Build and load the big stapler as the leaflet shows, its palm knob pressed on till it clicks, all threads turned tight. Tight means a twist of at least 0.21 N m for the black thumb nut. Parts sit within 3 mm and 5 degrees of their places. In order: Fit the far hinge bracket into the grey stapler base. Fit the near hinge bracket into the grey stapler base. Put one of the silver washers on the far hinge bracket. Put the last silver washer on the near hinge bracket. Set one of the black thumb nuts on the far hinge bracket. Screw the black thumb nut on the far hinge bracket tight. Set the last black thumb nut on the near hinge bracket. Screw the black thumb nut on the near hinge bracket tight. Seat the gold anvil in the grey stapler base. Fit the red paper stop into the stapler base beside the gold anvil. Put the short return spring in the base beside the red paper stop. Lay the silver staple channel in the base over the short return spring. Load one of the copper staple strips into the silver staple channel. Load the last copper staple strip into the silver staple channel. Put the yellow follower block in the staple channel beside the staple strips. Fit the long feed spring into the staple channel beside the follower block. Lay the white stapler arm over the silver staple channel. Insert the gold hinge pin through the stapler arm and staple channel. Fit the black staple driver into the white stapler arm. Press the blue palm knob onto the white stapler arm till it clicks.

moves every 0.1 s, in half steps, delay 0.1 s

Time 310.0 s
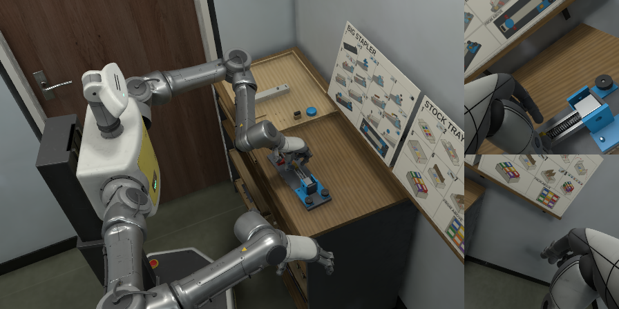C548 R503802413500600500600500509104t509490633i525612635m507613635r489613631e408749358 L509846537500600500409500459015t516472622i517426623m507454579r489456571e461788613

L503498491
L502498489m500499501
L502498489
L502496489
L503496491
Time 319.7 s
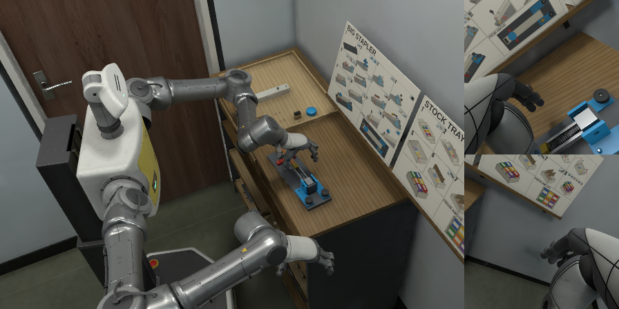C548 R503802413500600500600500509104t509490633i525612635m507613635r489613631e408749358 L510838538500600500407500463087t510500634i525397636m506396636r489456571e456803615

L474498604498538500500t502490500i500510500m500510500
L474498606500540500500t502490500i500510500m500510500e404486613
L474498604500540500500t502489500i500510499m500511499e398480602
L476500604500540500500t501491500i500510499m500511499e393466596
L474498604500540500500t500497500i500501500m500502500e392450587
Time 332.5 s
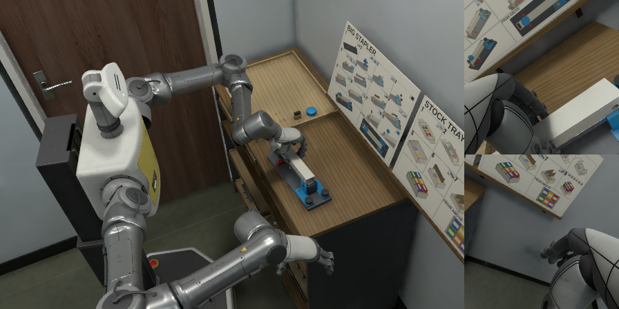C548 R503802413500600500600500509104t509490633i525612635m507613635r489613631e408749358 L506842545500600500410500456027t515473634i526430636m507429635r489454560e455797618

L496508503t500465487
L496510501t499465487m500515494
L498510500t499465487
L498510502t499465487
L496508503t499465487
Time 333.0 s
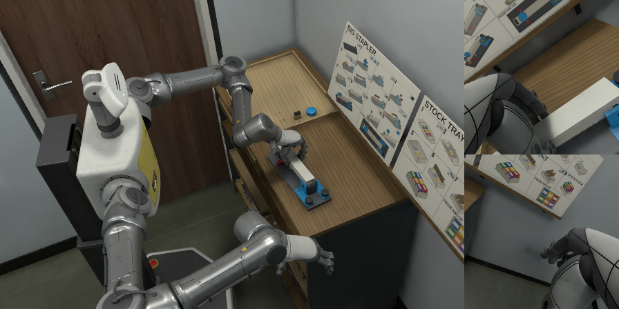C548 R503802413500600500600500509104t509490633i525612635m507613635r489613631e408749358 L506845545500600500410500456027t515473634i526430636m508429635r489454560e455799618

L496508503t499465487
L498506500t499465487
L498504500t499465487
L498502498t499465487
L500500498t500465487
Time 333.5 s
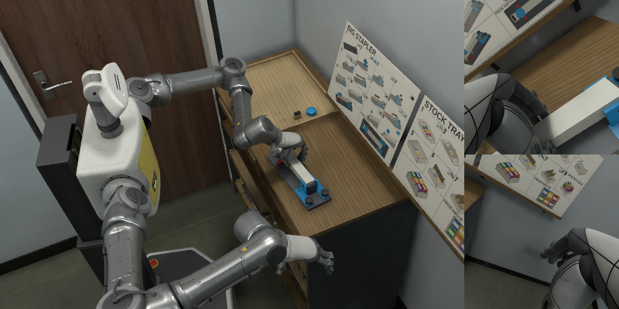C548 R503802413500600500600500509104t509490633i525612635m507613635r489613631e408749358 L506847545500600500410500456027t515473634i526430636m508429635r489454560e454800618

Lt500465487
L498498500t500465487
Lt500465487
Lt500465487
Lt499480494i498510497m499509497
Lt500498500i500501500m500501500
Lt500501500i500499500m500499500
hold
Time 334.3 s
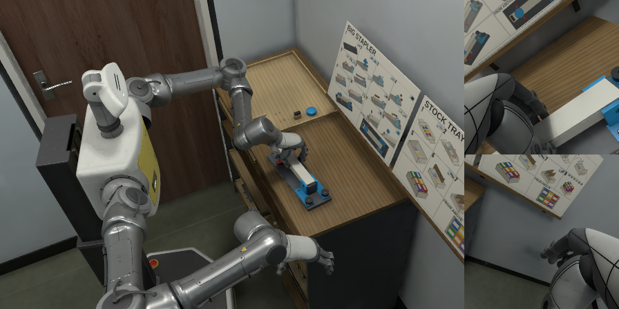C548 R503802413500600500600500509104t509490633i525612635m507613635r489613631e408749358 L506847544500600500410500456030t514475634i526428636m508428636r489454560e455800618

Lt500500499i500499500m500499500
hold
Lt499503500i500496500m500496500
Lt499506500i500493500m500493500r500502505
Lt499504500
Lt500501500m499497500r500501507
Lr500501506
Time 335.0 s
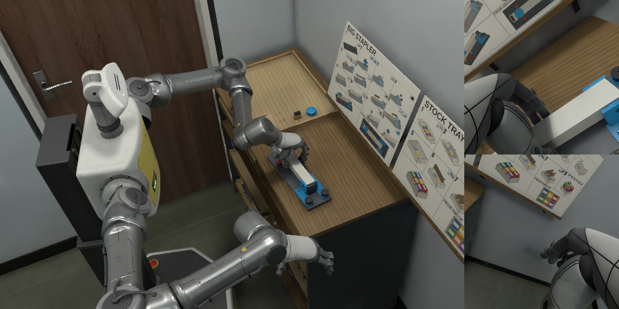C548 R503802413500600500600500509104t509490633i525612635m507613635r489613631e408749358 L506847544500600500410500456043t514480634i526420636m507420636r489456566e455800618

Lt500498500r500501505
Lr500501503
hold
L498492502r500500501
L498480502
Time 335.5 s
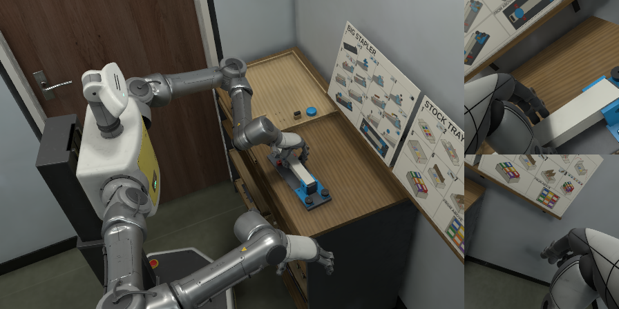C548 R503802413500600500600500509104t509490633i525612635m507613635r489613631e408749358 L506847544500600500410500456042t514478634i526420636m507420636r489457571e455800618

L498468500
L496462501e508478499
L496468501e508476499
L498480502e504484501
Le502496500
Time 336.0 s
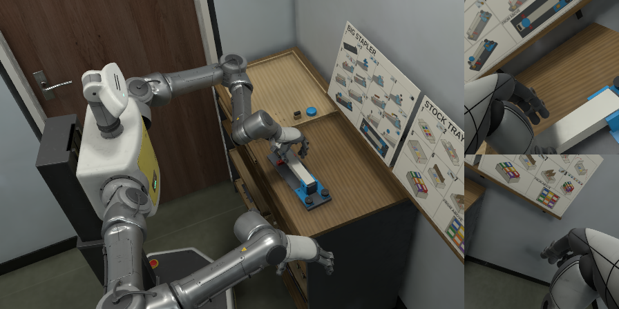C548 R503802413500600500600500509104t509490633i525612635m507613635r489613631e408749358 L506840544500600500410500456042t514478634i526420636m507420636r489457571e456795618

hold
hold
Lt500501501i499499500
Lt499507501i498492501m499508496
Lt497517502i495480502m499527477
Lt496526499i495473499m499529460
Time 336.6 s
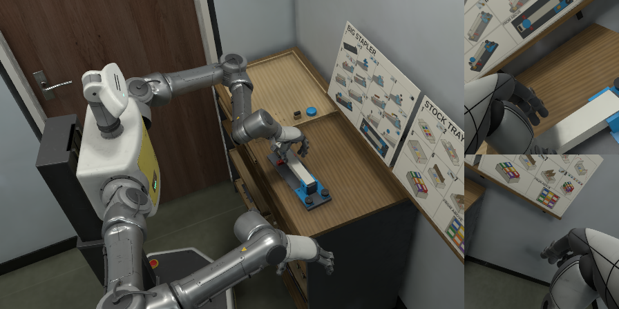C548 R503802413500600500600500509104t509490633i525612635m507613635r489613631e408749358 L506840544500600500410500456048t512486635i524410638m506433628r489457571e456796618

Lt497524498i494478497m500520456
Lm500505473
Li496496498m501501488
Lm501501494
Li499498499
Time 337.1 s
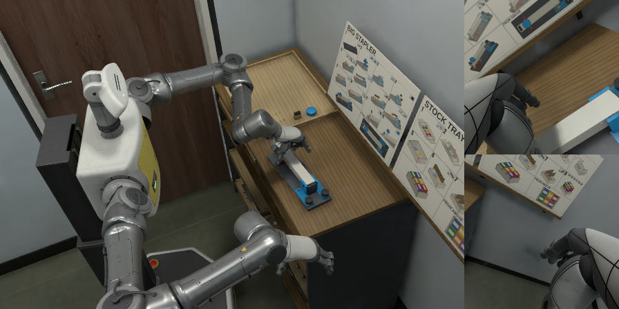C548 R503802413500600500600500509104t509490633i525612635m507613635r489613631e408749358 L506840544500600500410500456071t509510633i516392636m507453581r489457571e456796618

L497492505500502500500t501495501i500501500
L492474512500508500500t501491501i500504500
L486468525500516500500t502489500i500506499
L479478542500528500500t502490500i500504499
L473494556500536500500t502491500i500504498
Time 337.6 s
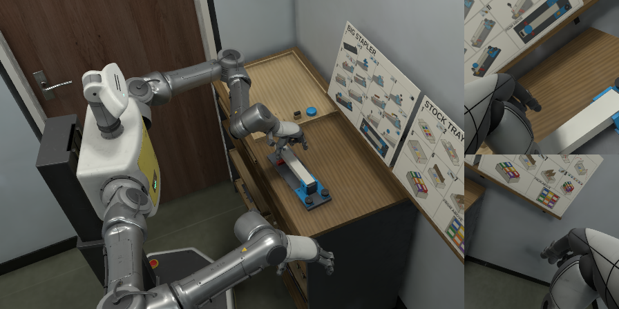C548 R503802413500600500600500509104t509490633i525612635m507613635r489613631e408749358 L503835550500600501405500469053t511496634i516401636m507453580r489457571e452792625

L472498560500540500500t502490500i500505499
L472498560500540500500t502490500i500508500
L472498560498540500500t502490500i500509500e418470576
L472500560498540500500t502490500i500510500e415464570
L472498558498540500500t502491500i500510500
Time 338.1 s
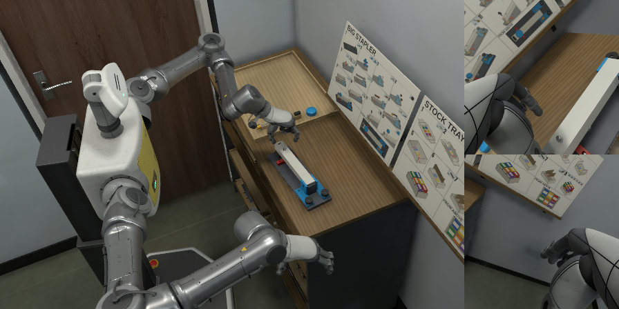C548 R503802413500600500600500509104t509490633i525612635m507613635r489613631e408749358 L497836563500600501400500501033t513482634i516413635m507453580r489457571e432785645

L472498558498540500500t501492500i500511500
L472498560498540500500t501494500i500511500
L472500560500540500500t500499500i500505500
L474500560500540500500t500499500i499504500
L474500558498540500500i500503500
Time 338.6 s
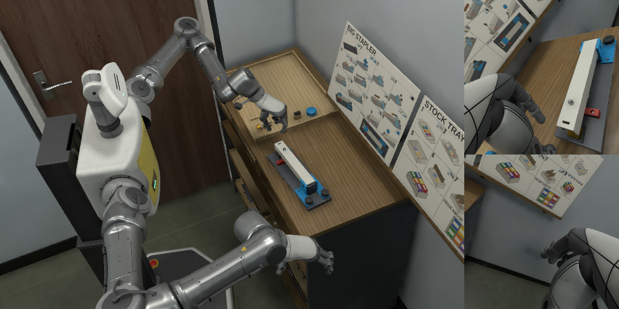C548 R503802413500600500600500509104t509490633i525612635m507613635r489613631e408749358 L491836578500600501407500537020t514475634i516425636m507453580r489457571e411774656

L472498558498540500500t501489498i502513497m500500498r500500498
L472498558500540500500t500499500i500501500m500499500r500499500
L474500558500540500500t500500501i499497500r500500501
L474502558500540502500r500500501
L474504558500540502500t500501500m500500501
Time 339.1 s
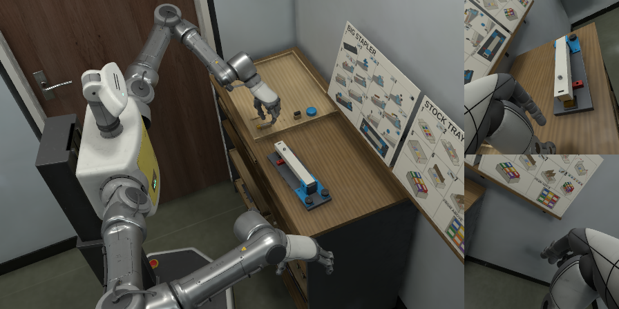C548 R503802413500600500600500509104t509490633i525612635m507613635r489613631e408749358 L484836593500600500426500567016t515472634i516428635m507452580r489457571e397762660

L473510556500540500500
L473516554500542500500
L475524551500542502500
L479534542500542502500
L483544531500536502500
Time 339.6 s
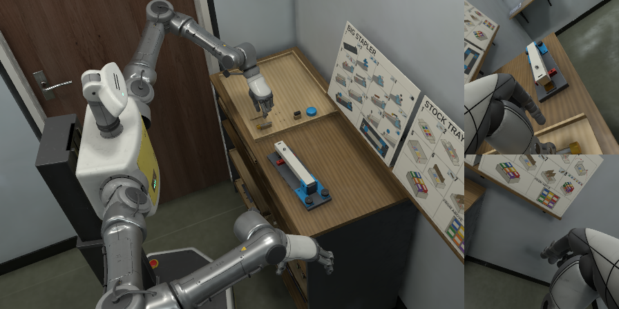C548 R503802413500600500600500509104t509490633i525612635m507613635r489613631e408749358 L479841606501600500454501589016t515473634i516427635m507453581r489457571e393759660

L487548519500528502500
L492538510502518502500
L496518503502508500500
hold
hold
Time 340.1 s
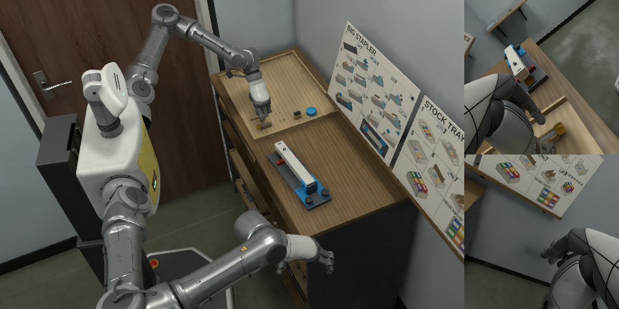C548 R503802413500600500600500509104t509490633i525612635m507613635r489613631e408749358 L477849609500600500467500594016t515473634i516427635m507453581r489457571e396764660

hold
L498500500
hold
L498500500
L498500500
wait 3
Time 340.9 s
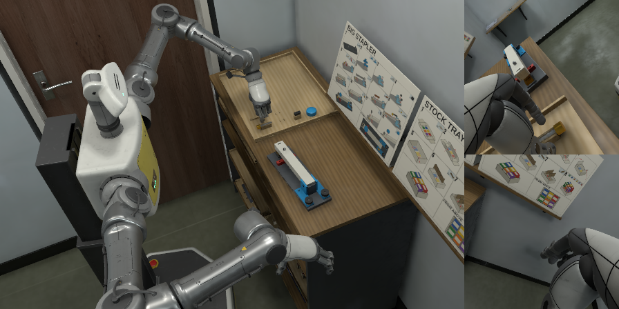C548 R503802413500600500600500509104t509490633i525612635m507613635r489613631e408749358 L477849609500600500466500594016t515473634i516427635m507453581r489457571e396764660

L492504487
L486512476
L484524477500502500500e512506498
L489534484
L494534491
L495528497
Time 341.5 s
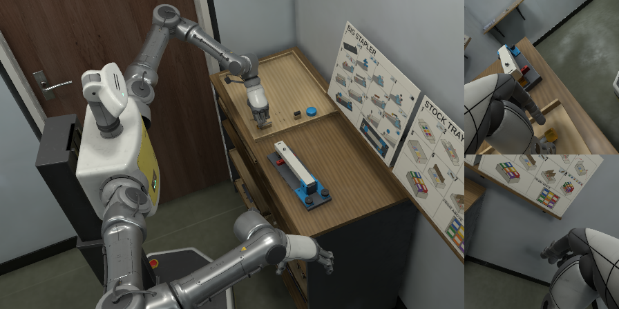C548 R503802413500600500600500509104t509490633i525612635m507613635r489613631e408750358 L475855605500600500467500595016t515473634i516427635m507453581r489457571e398766660

L498514500
L498504500
hold
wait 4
L498496500
hold
